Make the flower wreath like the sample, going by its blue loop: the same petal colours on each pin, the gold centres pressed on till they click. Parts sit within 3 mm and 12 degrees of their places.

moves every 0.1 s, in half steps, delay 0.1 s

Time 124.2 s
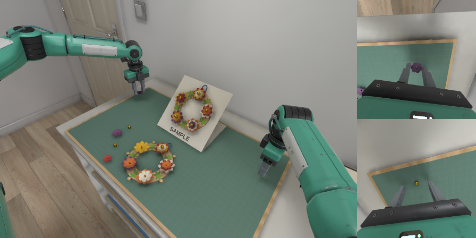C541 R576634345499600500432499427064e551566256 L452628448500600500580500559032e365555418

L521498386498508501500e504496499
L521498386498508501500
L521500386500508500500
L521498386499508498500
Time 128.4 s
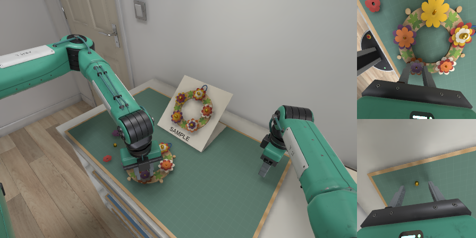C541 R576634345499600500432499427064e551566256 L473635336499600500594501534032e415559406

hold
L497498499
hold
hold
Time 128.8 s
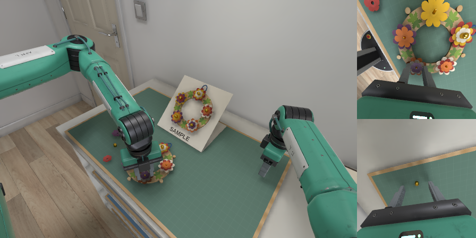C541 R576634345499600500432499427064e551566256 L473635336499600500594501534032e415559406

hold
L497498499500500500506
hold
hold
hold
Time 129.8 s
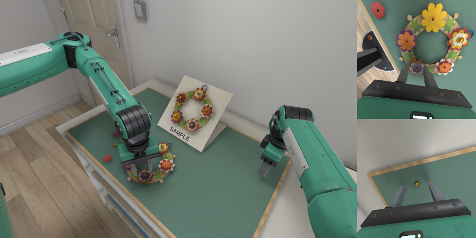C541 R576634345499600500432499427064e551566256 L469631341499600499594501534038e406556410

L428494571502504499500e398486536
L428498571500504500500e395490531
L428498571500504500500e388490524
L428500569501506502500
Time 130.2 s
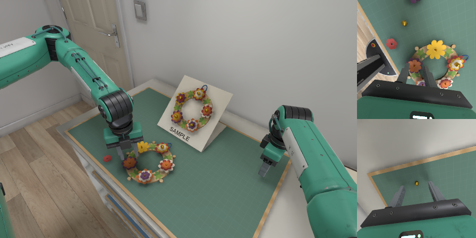C541 R576634345499600500432499427064e551566256 L456630354500600500595500532038e389554415

L431500566
L440500558500504500500
L450510547
L467516533
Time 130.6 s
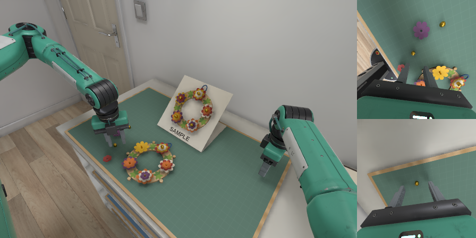C541 R576634345499600500432499427064e551567256 L442630368500600500596500528038e366554418

L482520517
L493516505501500502500
hold
hold
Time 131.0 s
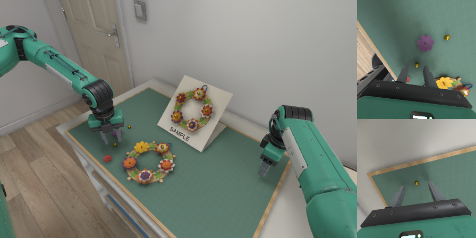C541 R576634345499600500432499427064e551567256 L438634373500600500596500528038e360556418

hold
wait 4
L501498497
hold
hold
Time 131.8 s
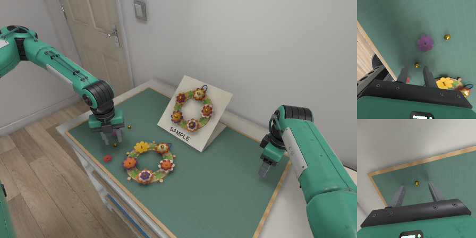C541 R576634345499600500432499427064e551567256 L438634373500600500596500528038e360556418

hold
L501512497
L501524497e512504504
L501524497e510506500
L501516497
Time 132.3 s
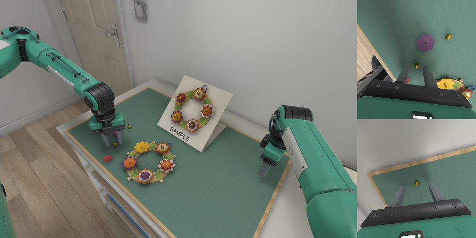C541 R576634345499600500432499427064e551567256 L438637372499600500596501528038e361557418

hold
L498502497
hold
hold
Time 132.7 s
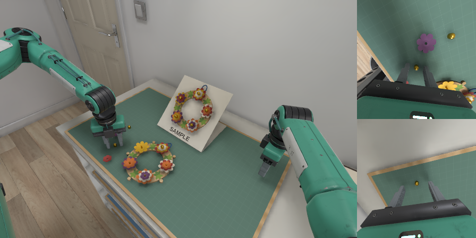C541 R576634345499600500432499427064e551566256 L438639372500600500596500528038e362558418

hold
L499498498500500500462
hold
hold
hold
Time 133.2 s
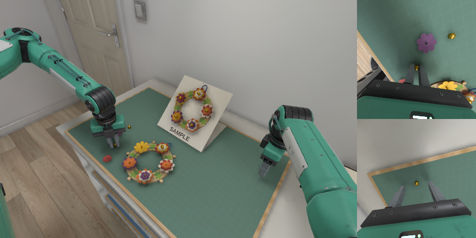C541 R576634345499600500432499427064e551566256 L438639372499600500596501528012e362558418

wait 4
L501476497
L506454491
L526446470
L548452450
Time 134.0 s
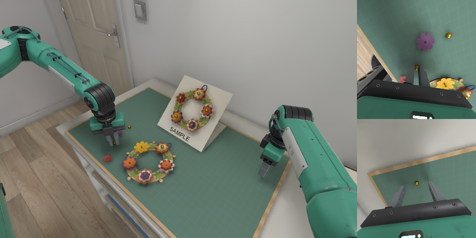C541 R576634345499600500432499427064e551566256 L439635372500600500596500528012e362556418

L564470434e606484495
L573488426
L574498420
L572500421
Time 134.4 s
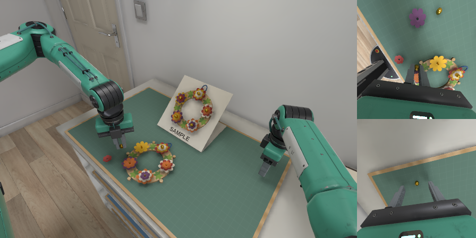C541 R576634345499600500432499427064e551565256 L451628359499600500596501528012e382552417

L570498425e607506468
L565498429e600502466
L556500440
L545504452
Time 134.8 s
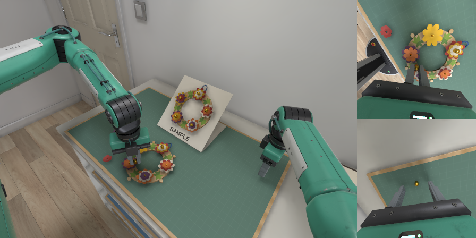C541 R576634345499600500432499427064e551565256 L468628342499600500596501528012e410554408

L525516469
L511514485
L502510496
hold
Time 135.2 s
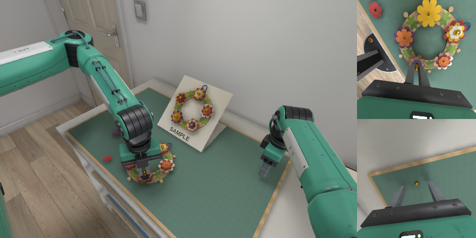C541 R576634345499600500432499427064e551566256 L473631336499600500596501528012e415556405

hold
L497498499
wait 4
L496498501
hold
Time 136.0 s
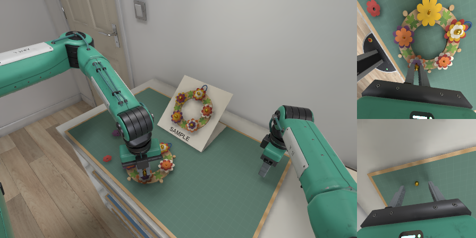C541 R576634345499600500432499427064e551566256 L473631336499600500596501528012e415557405

hold
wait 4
L498502501
L498506501
L498512501
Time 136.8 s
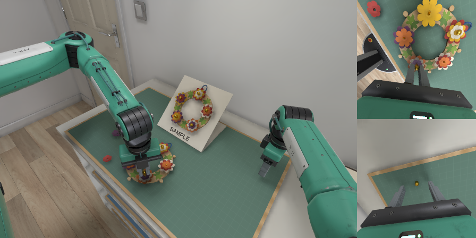C541 R576634345499600500432499427064e551566256 L473632336499600500596501528012e415557406

L497514499
L497516499
L497516499
L497512499
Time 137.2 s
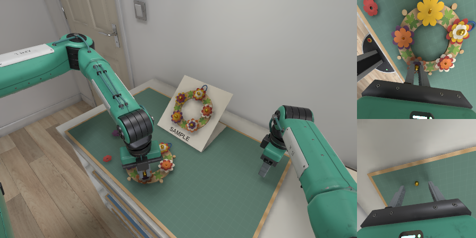C541 R576634345499600500432499427064e551566256 L473634336499600500596501528012e415559405

L497508499
L497504499
L497500499500500500500
hold
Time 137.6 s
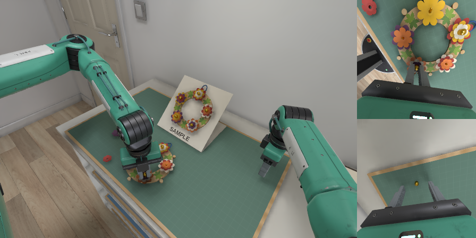C541 R576634345499600500432499427064e551566256 L473635336499600500596501528012e415559405

hold
hold
hold
hold
L497500499500500500540
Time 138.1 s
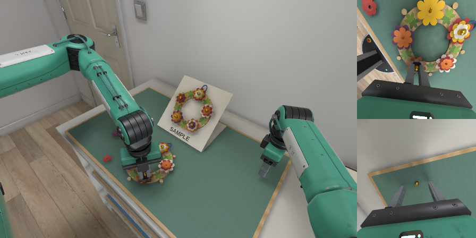C541 R576634345499600500432499427064e551566256 L473635336500600500596500528012e415559405

L498500501500500500540
L498498501500500500535
hold
hold
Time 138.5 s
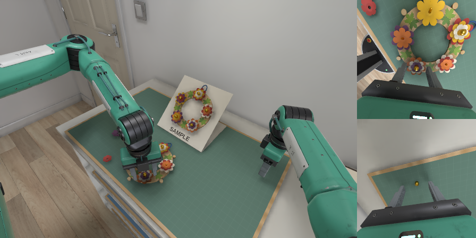C541 R576634345499600500432499427064e551566256 L473635336499600500596501528056e415559405

hold
L493490505
L486476515
L473472535
L456478559500502500500
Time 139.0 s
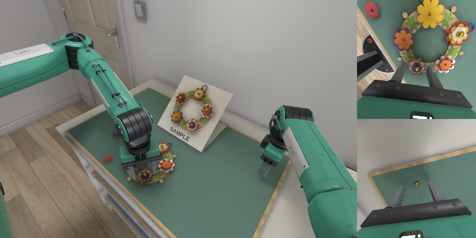C541 R576634345499600500432499427064e551566256 L472633338499600500596501528056e413557407

L441488577e408486539
L437494585500504500500e397488537
L437498585e392492530
L437500585500502500500e392494523
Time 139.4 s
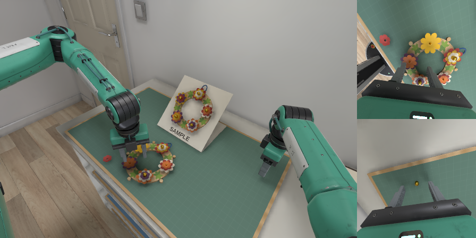C541 R576634345499600500432499427064e551565256 L462630353500600500597500526056e395554414

L437500585500502500500e390494517
L439498585500504500500e393496510
L440498582e399496504
L441498579501502502500
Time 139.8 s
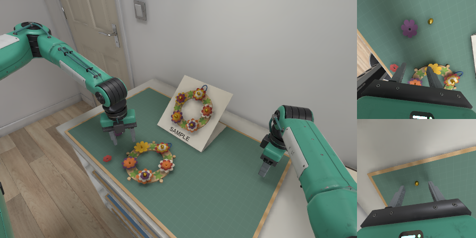C541 R576634345499600500432499427064e551565256 L447630373500600499597500524056e365553418

L446502571
L456508557503502501500
L471516539
L485520520
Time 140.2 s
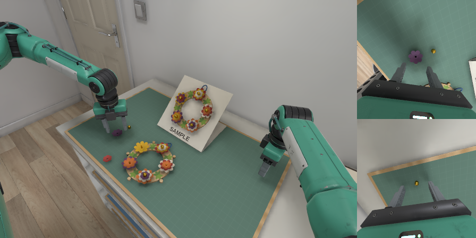C541 R576634345499600500432499427064e551566256 L438631386500600500597500523056e353553417

L495516506500500500500
L499508498
hold
hold
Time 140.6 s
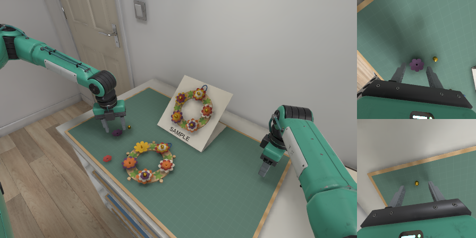C541 R576634345499600500432499427064e550566256 L436634389500600500598500522056e350555416

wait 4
L501498497
hold
L501498497
hold
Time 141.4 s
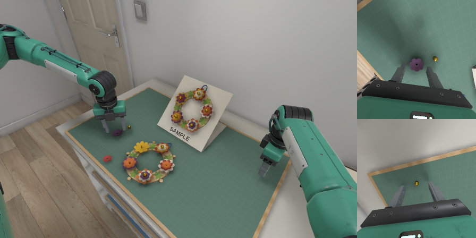C541 R576634345499600500432499427064e551566256 L436634389500600500597500522056e350555416

hold
L499508498500500500496
L499520498
L499522498
L499516498
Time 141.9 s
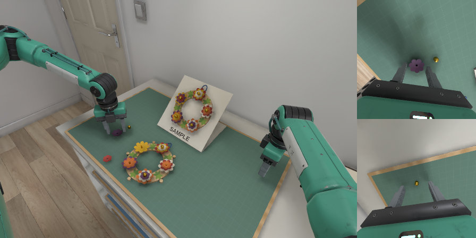C541 R576634345499600500432499427064e550566256 L436637389500600500598500522052e351556417

hold
L499500498
hold
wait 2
L499498498500500500490
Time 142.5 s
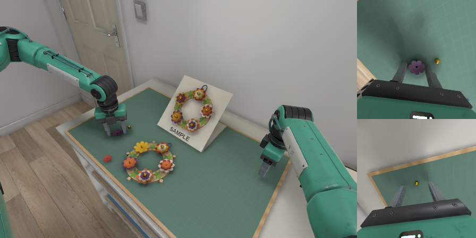C541 R576634345499600500432499427064e551566256 L436639389500600500597500522052e351557417

hold
hold
hold
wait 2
L501478497500498500500
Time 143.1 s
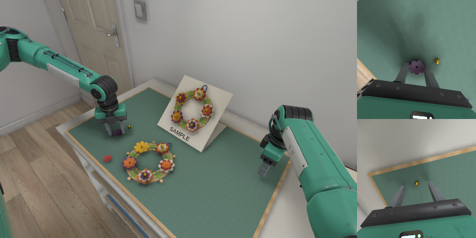C541 R576634345499600500432499427064e551566256 L436638389500600500597500522043e351557417

Re498502508 L507456493500494500500e508478502
L527446479500486500500e532474505
L549450462500476500500e561480507
L569468448500470500500e589492507
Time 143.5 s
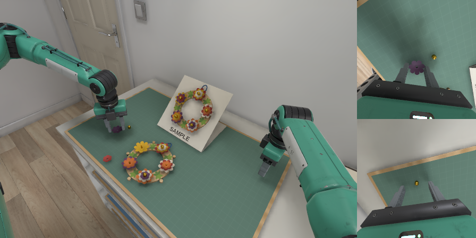C541 R576634345499600500432499427064e551565256 L438631387500600500596500527043e353553417

L577486442500468500500e606498503
L579496441500468500500e610500498
L572500446500470500500
L560504454500476500500
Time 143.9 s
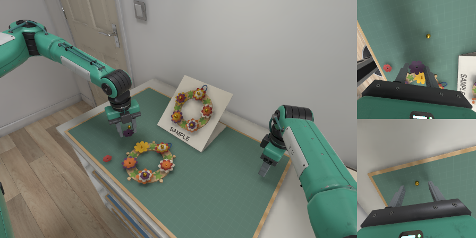C541 R576634345499600500432499427064e551565256 L456627375499600500586501551043e379552417

L547506463500482500500
L529510475501490497500
L514514488501496497500
L502510496
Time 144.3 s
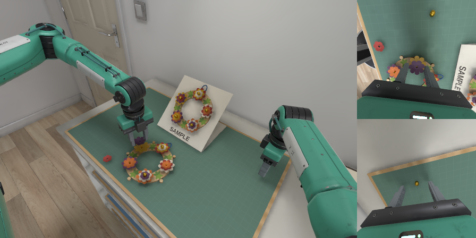C541 R576634345499600500432499427064e551565256 L465629368499600500580500560043e387553416

hold
hold
L499498498
hold
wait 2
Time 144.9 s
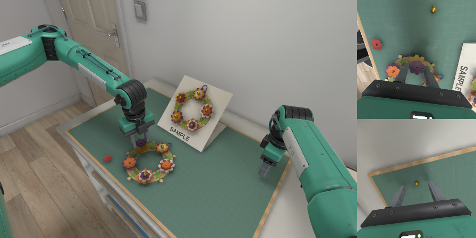C541 R576634345499600500432499427064e551565256 L465630368500600500580500560043e388554416

hold
hold
L497498499
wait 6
L498502501
L498508501498500501500
L497516499
L497520499
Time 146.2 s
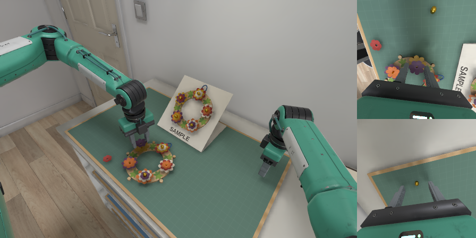C541 R576634345499600500432499427064e551565256 L465631368500600500580501560043e388555416

L497518499
L497514499
L499508498
hold
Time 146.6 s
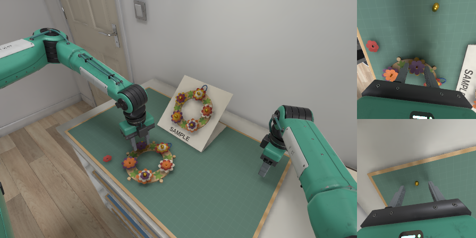C541 R576634345499600500432499427064e551565256 L465636368499600499580501560043e388557416

hold
hold
hold
L497498499500500500507
hold
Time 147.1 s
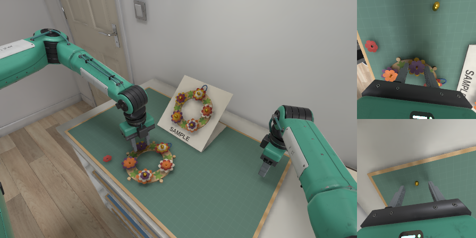C541 R576634345499600500432499427064e551565256 L465636368499600499580501560044e388557415

hold
hold
L492490496
L482472491e492480503
L459466482502498499500
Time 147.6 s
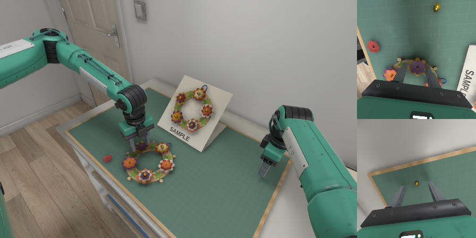C541 R576634345499600500432499427064e551565256 L464634368499600499580501560050e388557416

L431472470502496499500
L410486464
L405494461500496500500
L414502462
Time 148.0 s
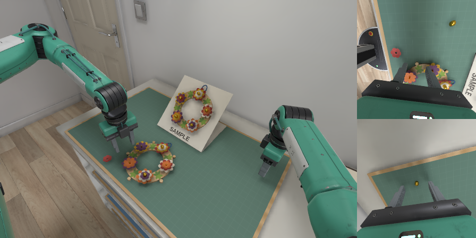C541 R576634345499600500432499427064e551565256 L447630361500600500578500562050e376554417

L428508469e461504503
L449516479498498501500
L472520488
L488518493
